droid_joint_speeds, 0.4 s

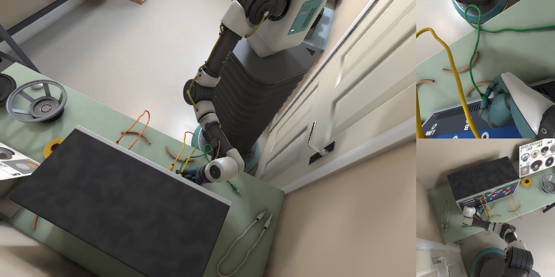R joints 1 30 89 1 -107 -67, 254 -539 868, -47 -81 -34, 11 33 -94, 2, tips 19 34 107, 19 57 107, 7 46 62, -10 43 56, -22 42 51. Torso joints 427. Base. Camera 472 -624 1632, -35 31 -88, 47 88 12

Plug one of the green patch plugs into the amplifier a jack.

[-0.01, -0.01, 0.02, -0.07, 0.09, -0.06, 1.00, 0.000, 0.000, 0.000, 0.000, 0.000, 0.000, 0.000, 0.000, 0.000, 0.000, 0.000, 0.000, 0.000, 0.000, 0.000, 0.000, 0.000, 0.000, 0.000]
